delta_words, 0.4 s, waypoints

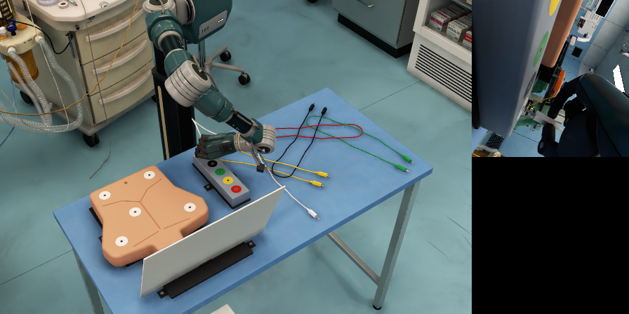R -121 1255 1370, -62 33 71, -75 0 -66, 1, tips 18 35 106, 20 57 107, 6 45 62, -10 44 55, -23 43 51. Base. Camera 1340, -1 69 72, 100 1 0

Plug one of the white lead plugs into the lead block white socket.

R left 1 down 6 tipaway 0 close 1t501509495i501491495m500500500r500500500l500500500 B500500500
